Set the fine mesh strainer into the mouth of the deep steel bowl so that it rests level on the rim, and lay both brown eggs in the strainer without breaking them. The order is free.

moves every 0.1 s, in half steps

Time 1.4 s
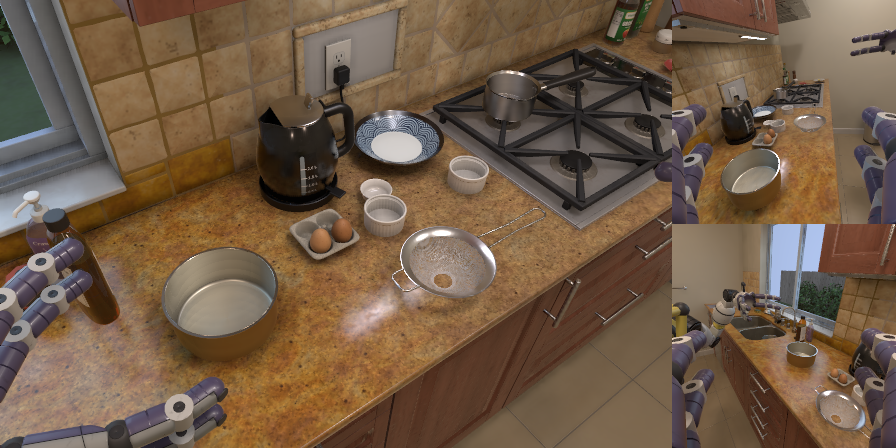C545 R612606354400507502502491600202t529383735i529616735m471616735r471384735e720703300 L448624330564507576575515436202t530617735i529383734m471383734r471617734e369718208

hold
R500496500 L500496500e502502511
R500484500e504482498 L500484500e506502532
R500468500e507464498 L500468500e508492543
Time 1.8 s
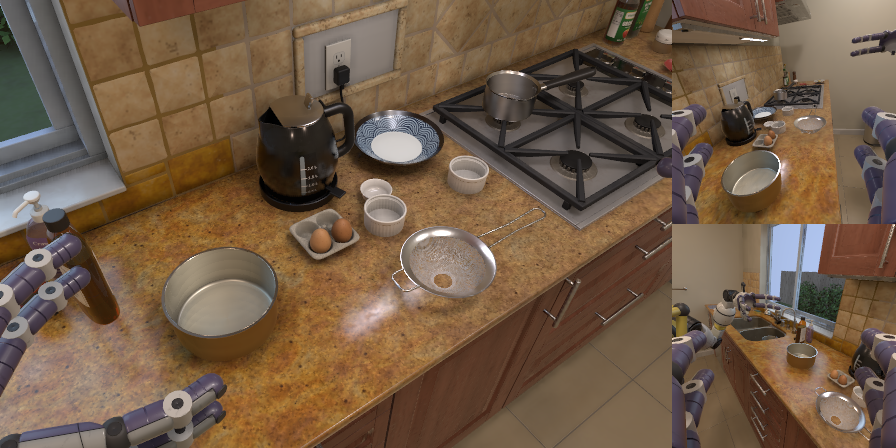C545 R611603354400507502502491600202t529383735i529616735m471616735r471384735e721701300 L448621330564507576575515436202t530617735i529383734m471383734r471617734e370718211

R500454500e506452499 L500454500e504476545
R500446500e506446502 L500446500e498464546
R500450500e506448499 L500450500e497462538
R501458498e504456498 L502458501e503466527
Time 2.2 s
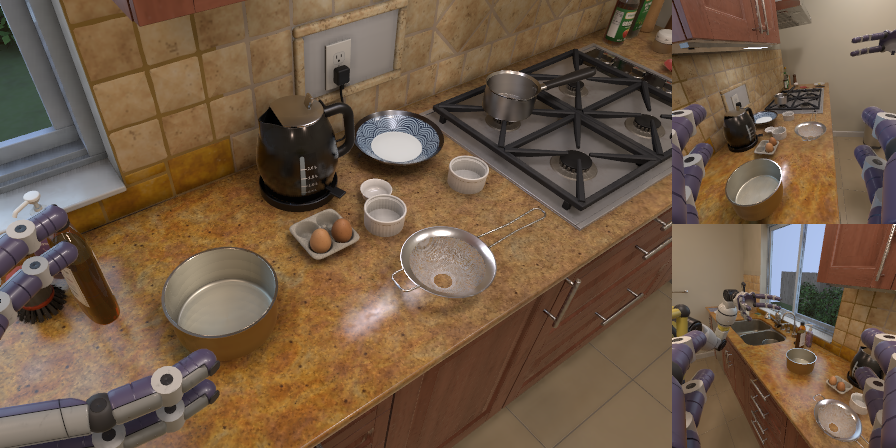C545 R611592354400507502501491600202t529383735i529616735m471616735r471384735e722690300 L448610329564507576575515436202t530617735i529383734m471383734r471617734e371712221

R501462498e504462495 L502462501e505470521
R502462501e502462497 L499462502e506470519
R502460501e502460497 L500460500e506470522
R500462500e502462497 L500462500e509472522
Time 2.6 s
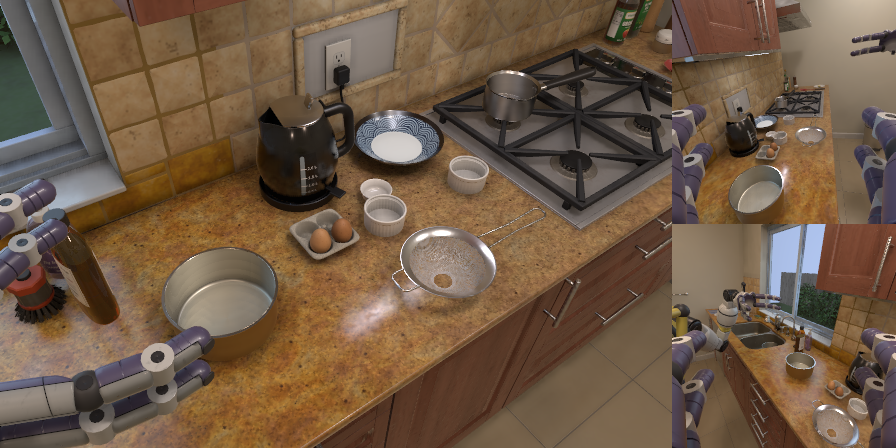C545 R612583354400507502502491600202t529383735i529616735m471616735r471384735e722681300 L448601330564507576575515436202t530617735i529383734m471383734r471617734e372705225

R500474500e503470492 L500472500e514482518
R500488500e503484492 Le512494517
hold
hold
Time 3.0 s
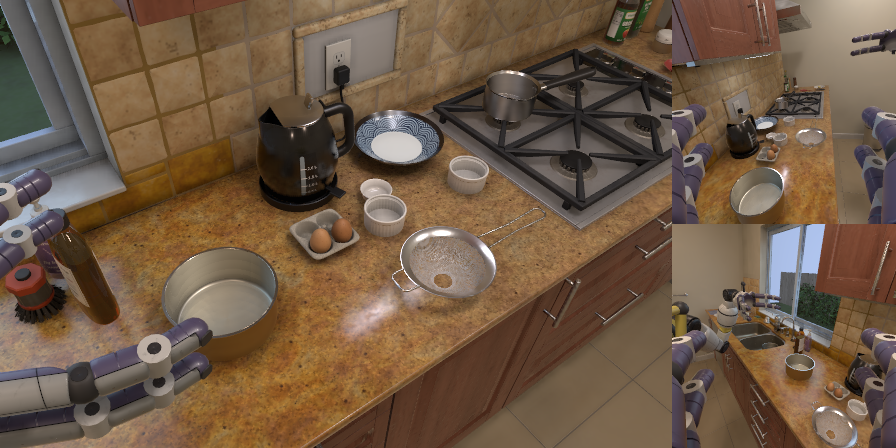C545 R612581354400507503502491600202t529383735i529616735m471616735r471384735e723676299 L448599330564507576575515436202t530617735i529383734m471383734r471617734e375703228

hold
hold
hold
R499500502 Le495492486
Le489484467
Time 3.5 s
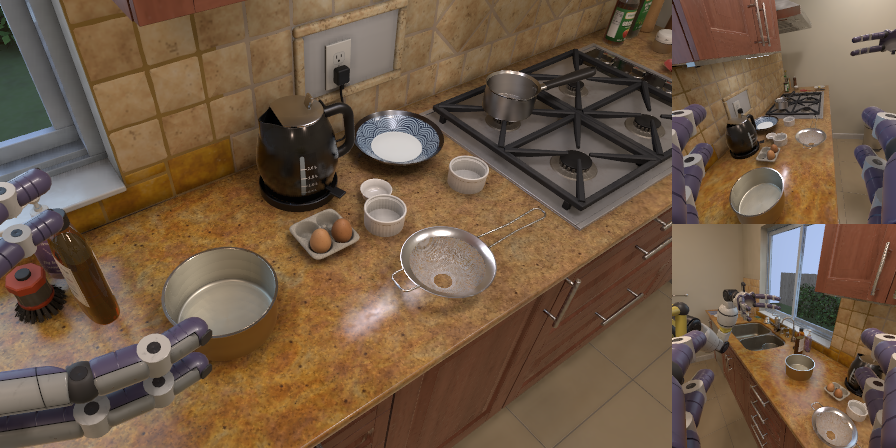C545 R612581354400507503502491600202t529383735i529616735m471616735r471384735e723676299 L448599330564507576575515435202t530617735i529383734m471383734r471617734e374703227

Le488482456
Le492482454
R500500500 Le492480454
Le493480455
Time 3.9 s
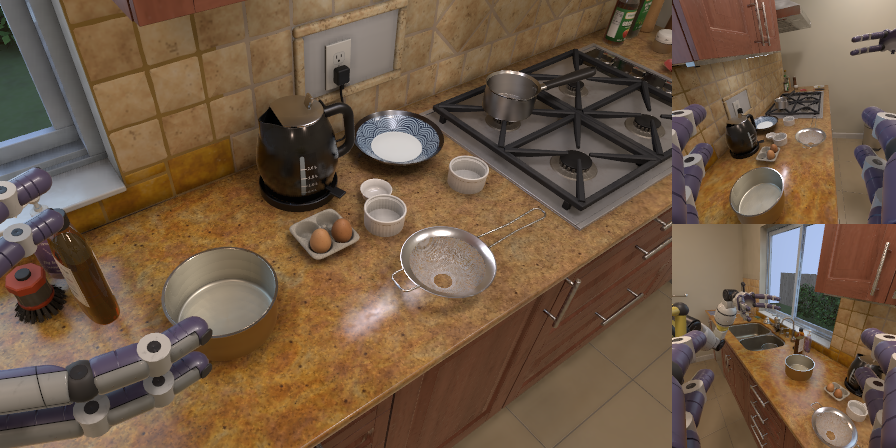C545 R611581354400507503502491600202t529383735i529616735m471616735r471384735e723677299 L448599330564508576575515435202t530617735i529383734m471383734r471617734e371698218

Le495482456
Le495480459
Le494480458
Le495478459
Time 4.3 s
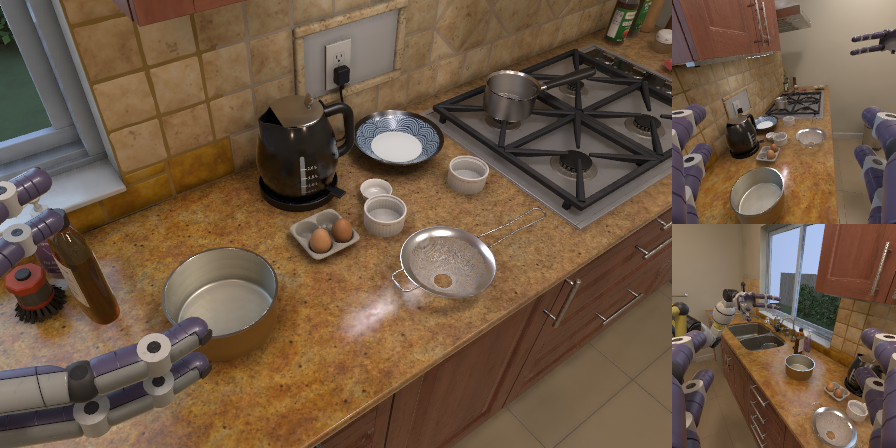C545 R611581354400507503502491600202t529383735i529616735m471616735r471384735e723677299 L448599330564508576575515435202t530617735i529383734m471383734r471617734e369693209

Le497478460
Le497476460
Le497476460
Le497476463
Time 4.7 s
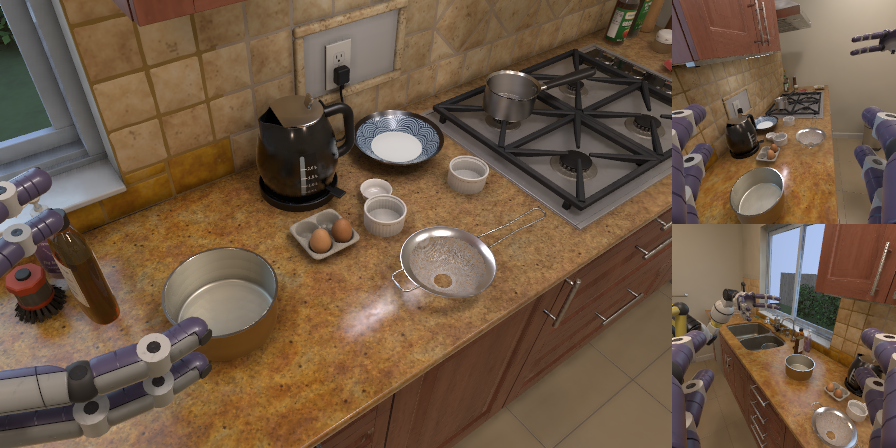C545 R612581354400507503502491600202t529383735i529616735m471616735r471384735e723677299 L448599330564508576575515435202t530617735i529383734m471383734r471617734e368687200

Le499484474
hold
hold
hold
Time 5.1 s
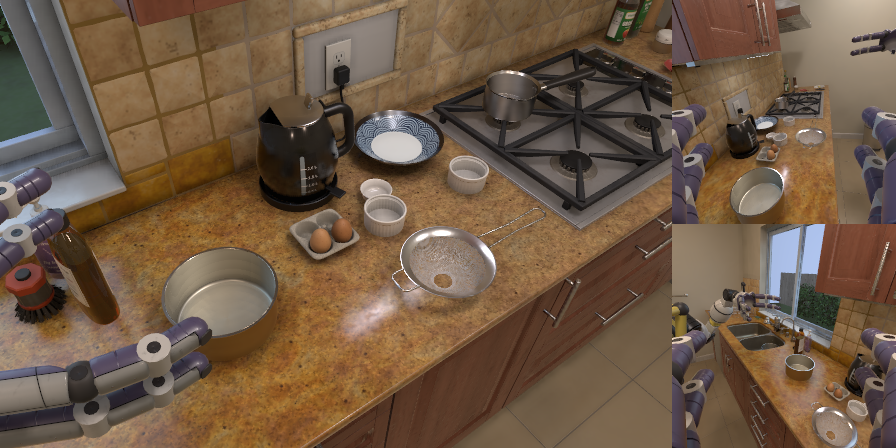C545 R611581354400507503502491600202t529383735i529616735m471616735r471384735e723677299 L448599330564507576575515435202t530617735i529383734m471383734r471617734e367685197

hold
hold
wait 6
L500500503498500499500t500499500i500501500m500501500r500499500
L499510524494500495500t500488500i500512500m500512500r500488500
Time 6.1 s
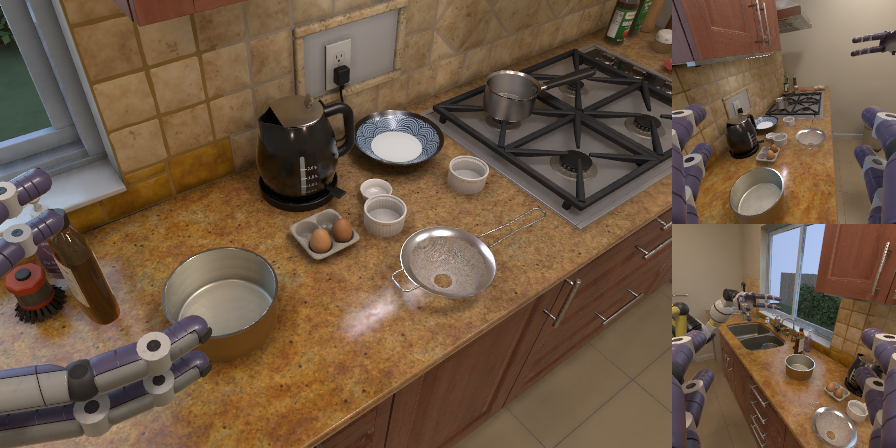C545 R611581354400507502502491600202t529383735i529616735m471616735r471384735e723676299 L448599330564507576575513435202t530616735i529384735m471384735r471616735e367685197

L500522550486500489500i500512500m500512500r500488500
L500532574480502483500t500489500i500511500m500511500r500489500e473456513
L500538590475502479500t500494500i500511500m500511500r500489500
L500542597475500477500t500495500i500511500m500511500r500489500
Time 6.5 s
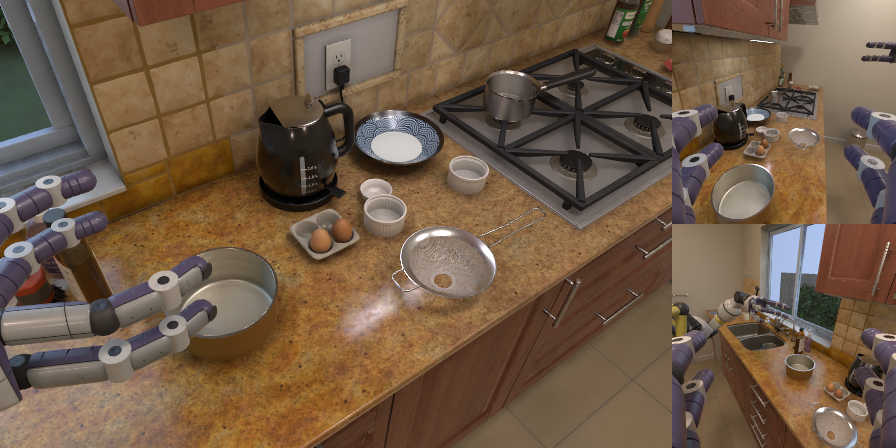C545 R611581354400507502502491600202t529383735i529616735m471616735r471384735e723676299 L449606348568511573574492433175t530602735i529401735m471401735r471599735e361675201

L504544598477498478500t500495500i500511500m500511500r500489500
L510544597478500479500t500493500i500511500m500511500r500489500e469444542
L516544596480500480500t500492500i500511500m500511500r500489500e470442547
L524546595484500481500t500492500i500511500m500511500r500489500e475452554
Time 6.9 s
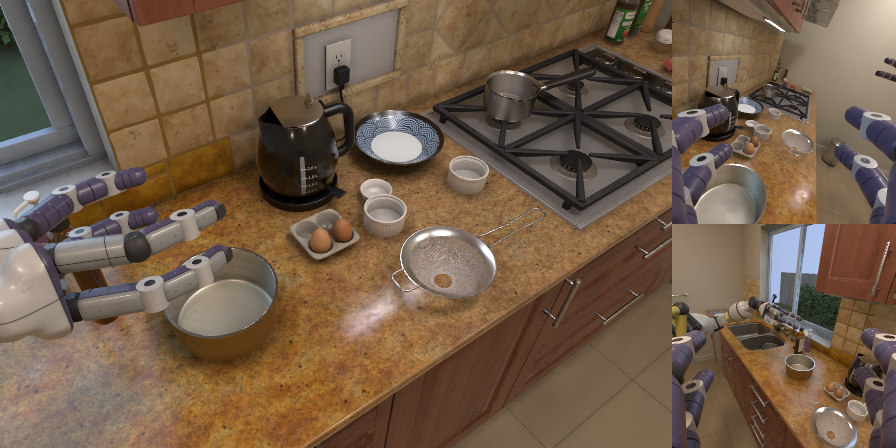C545 R611581354400507502502491600202t529383735i529616735m471616735r471384735e723676299 L452616369572512569568469434152t530592735i529414735m471414735r471585735e355663213

L535544591490502480500t500492500i500511500m500511500r500489500e480458560
L546540589496504482500t500491500i500512500m500512500r500488500
L552534578504504485500t500491500i500512500m500512500r500488500
L550526560509502492500t500491500i500512500m500512500r500488500e491474553
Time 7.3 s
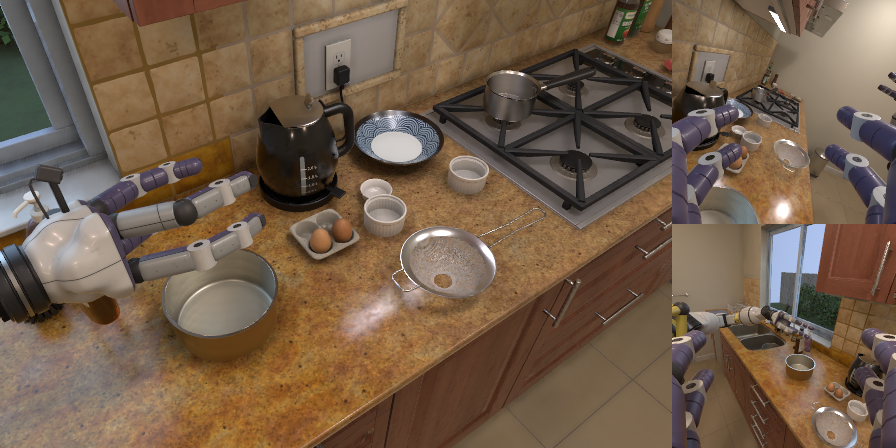C545 R611581354400507502502491600202t529383735i529616735m471616735r471384735e723676299 L463624387577504564560460431127t530582735i529429735m471429735r471571735e351656229

L545518541512502497500t500491500i500512500m500512500r500488500e495478544
L542512531514502501500t500490500i500512500m500512500r500488500
L540512530513502502500t500490500i500512500m500512500r500488500
L539510521513504502500t500490500i500512500m500512500r500488500
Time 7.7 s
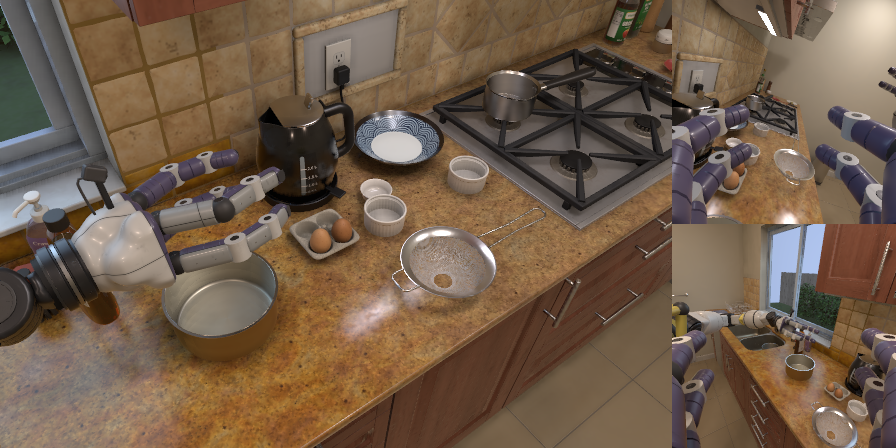C545 R611581354400507502502491600202t529383735i529616735m471616735r471384735e723676299 L473626394579498561557467425101t530569735i529443735m471443735r471557735e351653240

L539504511514506505500t500489500i500512496m500512496r500488496
L537504510515504506500t500488499i500512488m500512488r500488488
L539504511515504506500t500488500i500511484m500511484r500489484
L540506510514506508500t500488498i500512480m500512480r500488480
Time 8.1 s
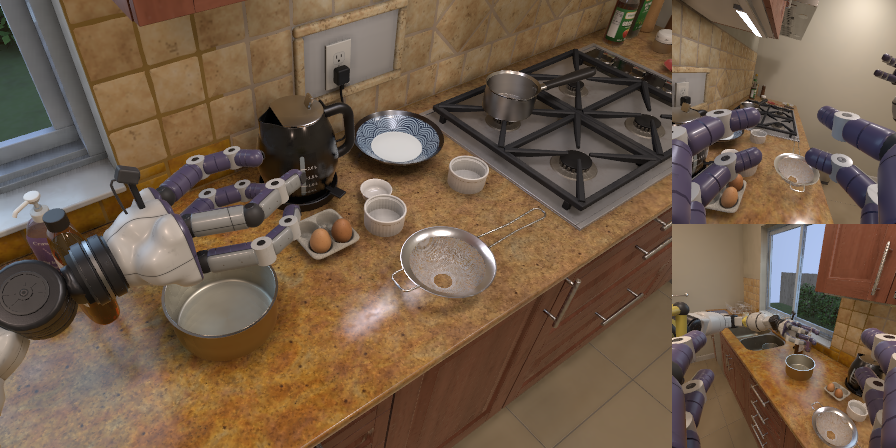C545 R611581354400507502502491600202t529383735i529616735m471616735r471384735e723676299 L482627396582495558555479420070t530554735i529459721m471459721r471541721e352655248

L541506505513508510500t500488492i500510487m500510487r500491487e502494534
L542506504514508511500t500488485i500503493m500503493r500497493
L542508504515506514500t500489481i500502498m500502498r500498498
L542510504514506515500t500489484e508506536
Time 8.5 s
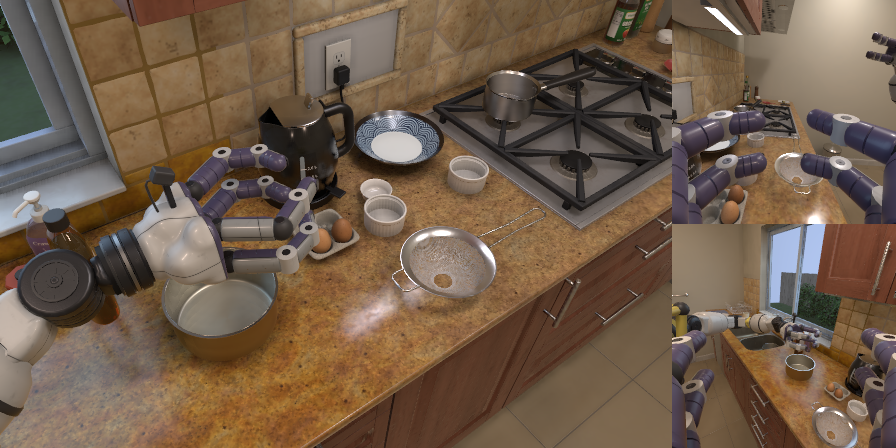C545 R611581354400507502502491600202t529383735i529616735m471616735r471384735e723676299 L491629397585496553552493415047t529538717i529466711m471466711r471534711e354655256

L542512501514508515500t500493499i500507498m500507498r500493498e514520538
L543514502512510517500t500503505i500501500m500501500r500499500e516526542
L546518505511510518500t500499497e520526547
L551522505512510521500e522526551
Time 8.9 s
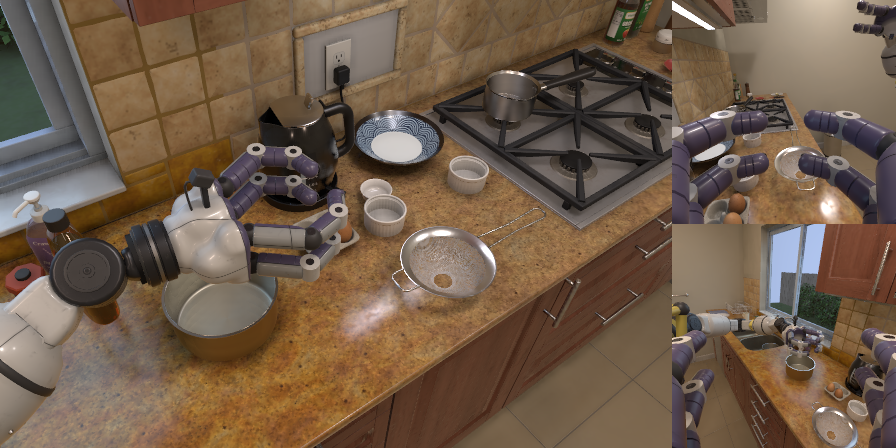C545 R611581354400507502502491600202t529383735i529616735m471616735r471384735e723676299 L502633397589502546546509412041t529535714i529468710m471468710r471532710e358661265

L554526508511510523500e527532555
L560536512508510526500e542546571
L567544520506510529500e558560586
L573550526501510533500e575564600
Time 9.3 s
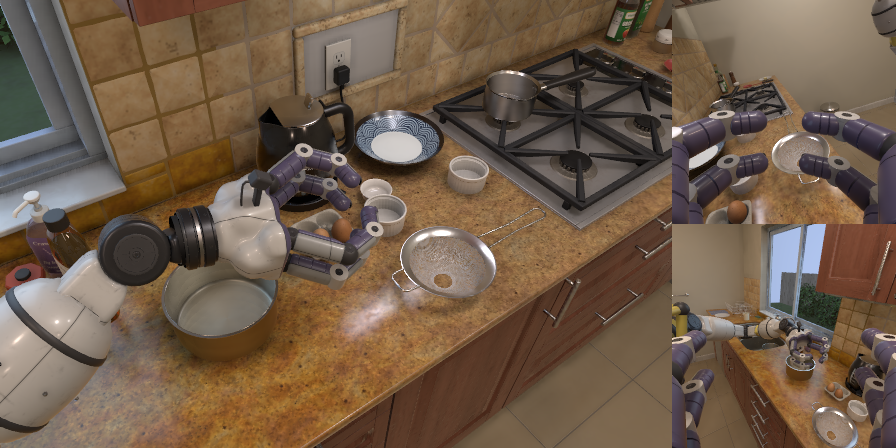C545 R611581354400507502501491600202t529383735i529616735m471616735r471384735e723676299 L516643400590518539535524409040t529533710i529468710m471468710r471532710e368672281

L576550532496508532500e589560608
L577548537492504531500e589536608
L582546541486502529500e581504610
L585538543484498525500
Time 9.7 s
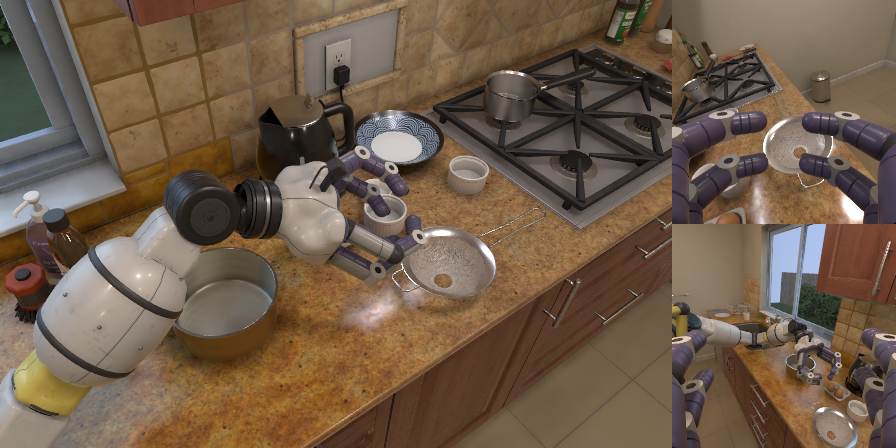C545 R611581354400507502501491600202t529383735i529616735m471616735r471384735e722676299 L534654408586539533525524406040t529533710i529468710m471468710r471532710e388681304

L586534542482494524500
L589528541482492521500
L593524542481490518500
L595522543482486517500
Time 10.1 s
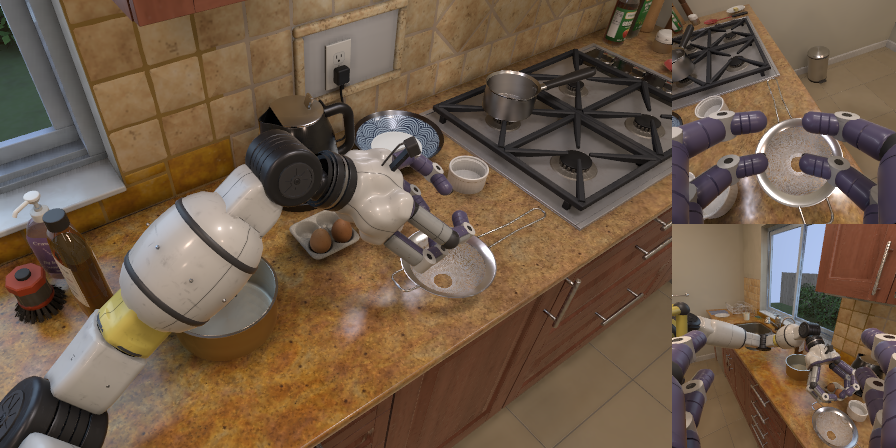C545 R611581354400507502501491600202t529383735i529616735m471616735r471384735e723676299 L554662417577556529526514405040t529533710i529468710m471468710r471532710e407675325

L597520544484482515500
L597516544485480514500
L597514544484478511500
L595516546486476509500
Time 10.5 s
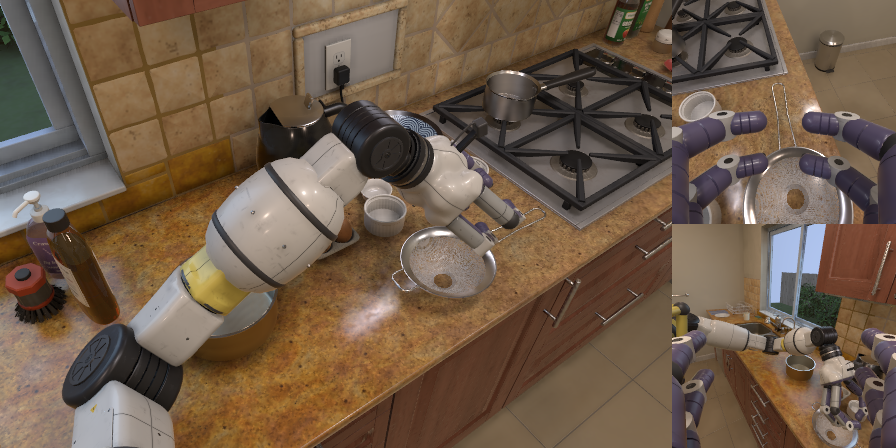C545 R611581354400507502501491600202t529383735i529616735m471616735r471384735e722676299 L575666427567567531538504408040t529533710i529468710m471468710r471532710e431669341

L591520545488476509500
L574530535492478507500
L555538526496484505500
L531540515499490502500
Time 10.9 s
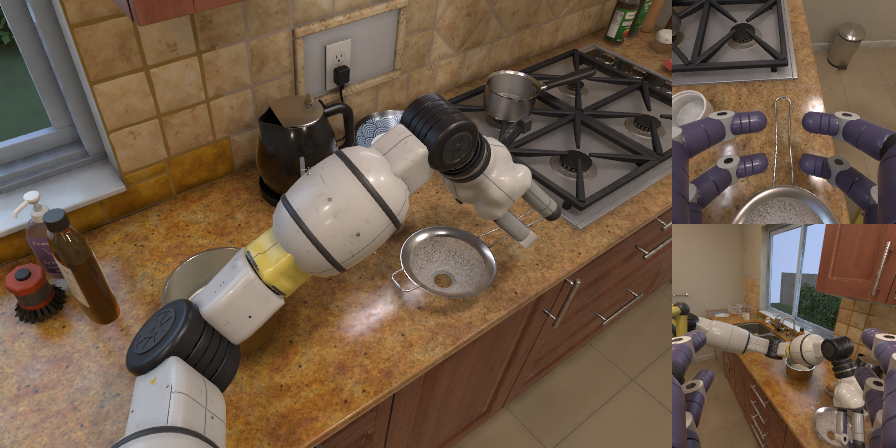C545 R611581354400507502502491600202t529383735i529616735m471616735r471384735e723676299 L590673434559574533549500413040t529533710i529468710m471468710r471532710e451665349

L510532507
L498520499
hold
hold
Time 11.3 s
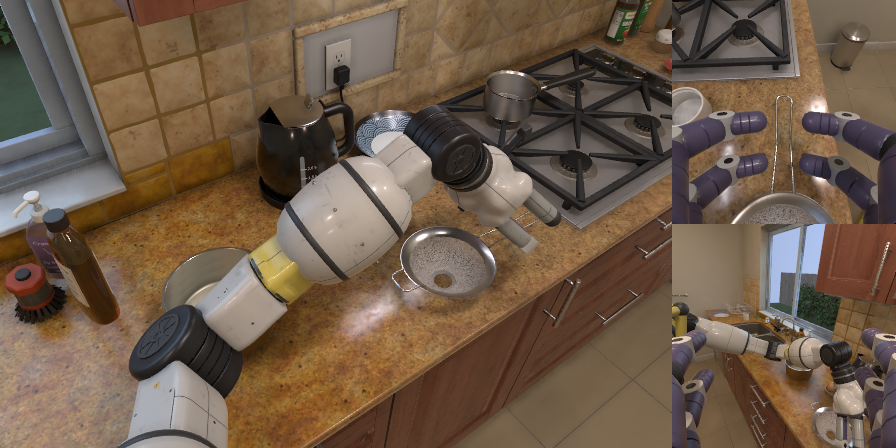C545 R611581354400507502502491600202t529383735i529616735m471616735r471384735e723676299 L590676434559573535551500414040t529533710i529468710m471468710r471532710e451667348

hold
hold
L499500502
hold
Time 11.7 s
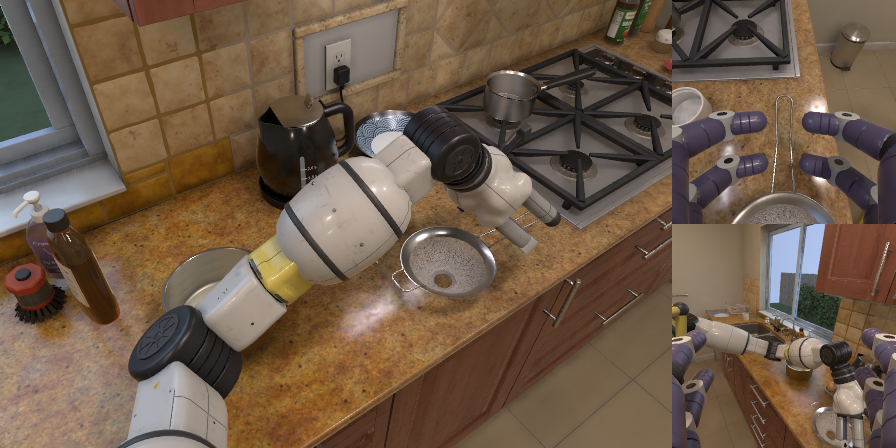C545 R611581354400507502502491600202t529383735i529616735m471616735r471384735e723677299 L590676434559573535551500414040t529533710i529468710m471468710r471532710e451667348

L500502500
hold
hold
hold
L503520502e495506496
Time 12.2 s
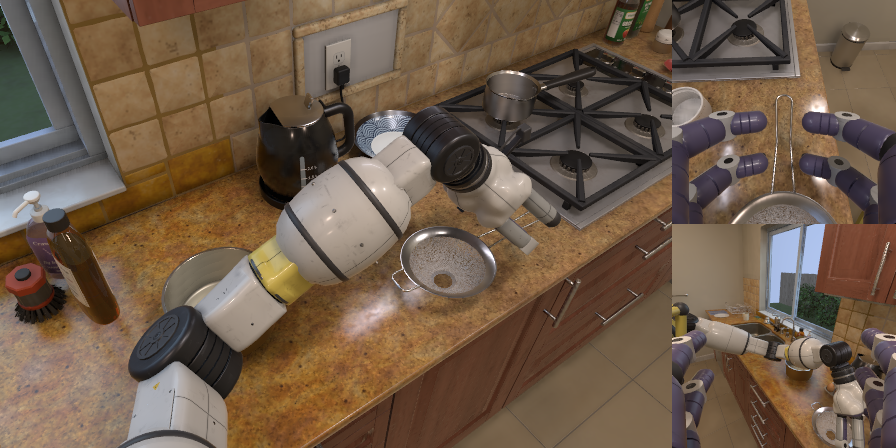C545 R611581354400507502502491600202t529383735i529616735m471616735r471384735e723677299 L590677434559573535551500414040t529533710i529468710m471468710r471532710e451667348

L506542505501500498500e493520490
L508550506504500495500e492534484
L506546505e492536484
L505536504504498495500e492530487
